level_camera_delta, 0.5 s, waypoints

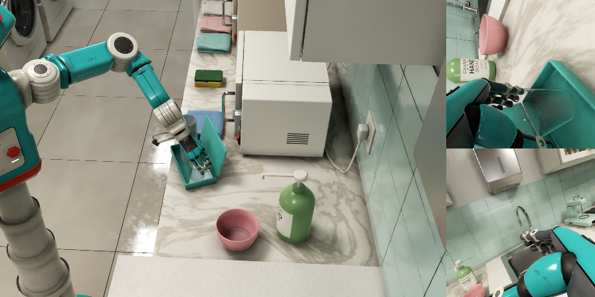R -429 641 613, 82 19 54, 56 -17 -81, 63, tips 10 -8 81, 14 69 82, 3 70 83, -8 70 80, -19 69 68. L -70 950 1013, 28 93 23, -51 -7 86, 55, tips 9 2 82, 14 -64 84, 2 -63 83, -8 -62 80, -18 -62 71. Camera 1004, 0 66 75, 100 0 0

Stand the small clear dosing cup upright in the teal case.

R500500500500500500500 L477436487500500500507t501504500i500497500m500494500r500494500l500495497
